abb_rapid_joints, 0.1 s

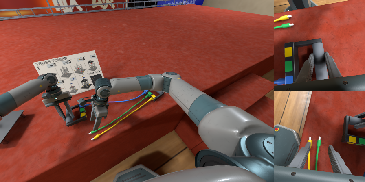R joints 68 15 -81 111 -105 75 -9, 460 128 91, -9 42 -90, 98 21 0, 56. L joints 70 40 -80 77 -85 102 -133, 581 297 41, -44 -8 -90, -17 99 0, 33. Torso joints 676. Base. Camera 133 -23 641, 66 -21 -72, -30 -95 0
T_ROB_R: MoveAbsJ [68.5,14.6,-81.5,110.9,-105.0,74.6,-9.5], vmax, fine, tool0;
T_ROB_R: g_MoveTo 55.7;
T_ROB_L: MoveAbsJ [70.5,39.6,-80.0,76.7,-85.0,102.0,-132.7], vmax, fine, tool0;
T_ROB_L: g_MoveTo 32.8;
Set_torso [675.9];
Set_base [0.0,0.0,0.0];

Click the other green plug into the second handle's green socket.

T_ROB_R: MoveAbsJ [67.2,14.4,-82.4,110.0,-106.4,73.7,-10.0], vmax, fine, tool0;
T_ROB_R: g_MoveTo 33.7;
T_ROB_L: MoveAbsJ [70.5,39.8,-79.9,76.8,-84.9,101.9,-132.7], vmax, fine, tool0;
T_ROB_L: g_MoveTo 0.4;
Set_base [0.0,-0.1,0.0];
